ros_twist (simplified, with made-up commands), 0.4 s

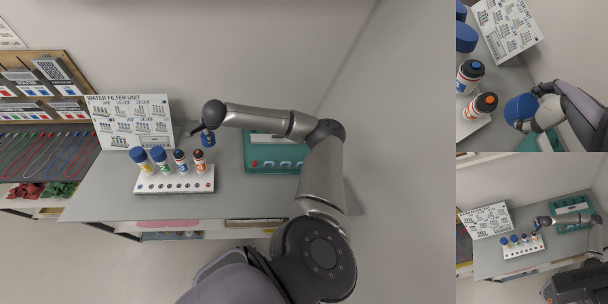R 526 -188 252, -1 0 -100, 99 -15 0, 50, tips 13 8 105, 20 69 105, 5 70 105, -9 36 47. Base. Head -31 52. Camera 116 -41 690, 53 -32 -78, -51 -86 0

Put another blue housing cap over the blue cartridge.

twist: {linear: {x: 0.067, y: 0.209, z: -0.007}, angular: {x: 0.01, y: 0.00, z: 0.29}}
gripper: {position: 0.035}
thumb: {thumb_x: 0.000, thumb_y: 0.000, thumb_z: 0.000}
index: {index_x: 0.000, index_y: 0.000, index_z: 0.000}
middle: {middle_x: 0.000, middle_y: 0.000, middle_z: 0.000}
ring: {ring_x: 0.000, ring_y: 0.000, ring_z: 0.000}
cmd_vel: {linear: {x: 0.000, y: 0.000}, angular: {z: 0.000}}
head: {pan: 0.00, tilt: 0.00}
